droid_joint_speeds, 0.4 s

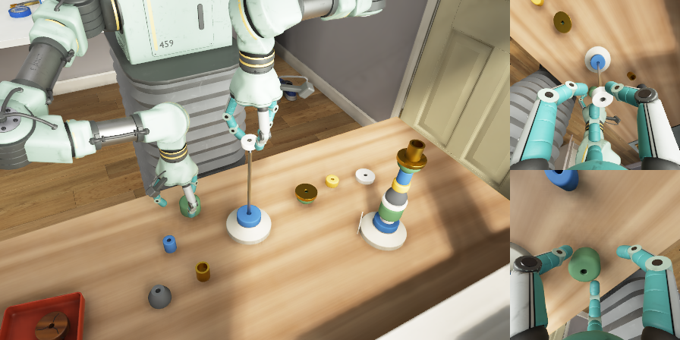R joints 76 34 -102 126 -140 97 56, 357 -124 39, 0 0 -100, -99 -15 0, 74, tips 0 -46 147, 39 22 147, -39 22 147. L joints 104 15 -90 96 -114 112 35, 470 14 273, 0 0 -100, 99 -15 0, 33, tips 0 26 147, 18 -11 145, -22 -14 146. Torso joints 367. Camera 991 -264 724, -65 35 -68, 46 89 2

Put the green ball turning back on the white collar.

[-0.01, 0.00, 0.00, 0.00, -0.01, -0.01, 0.00, 0.61, 0.000, 0.016, 0.000, -0.015, -0.007, 0.000, 0.010, -0.003, 0.000, -0.14, 0.05, -0.02, 0.09, -0.09, -0.12, 0.10, 0.88, 0.000, 0.000, 0.000, 0.000, 0.000, 0.000, 0.000, 0.000, 0.000, 0.000]
